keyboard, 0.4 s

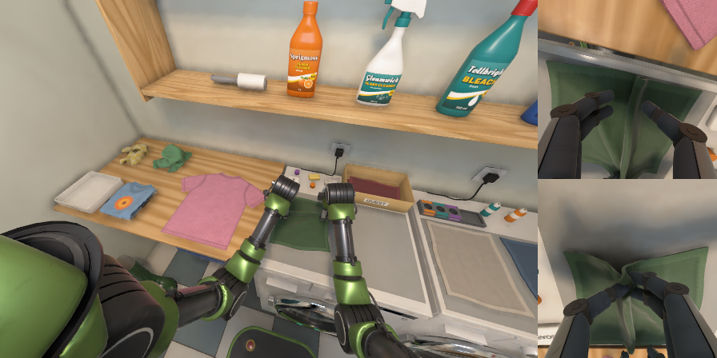R 231 702 455, -1 100 0, -18 0 -98, 0, tips 0 -6 141, 12 9 144, -12 8 144. L 62 704 479, 0 100 0, 14 0 99, 37, tips 0 28 145, 12 -26 147, -12 -26 147. Base. Camera 757, 0 73 69, 100 0 0

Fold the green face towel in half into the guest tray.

L> f6 z7
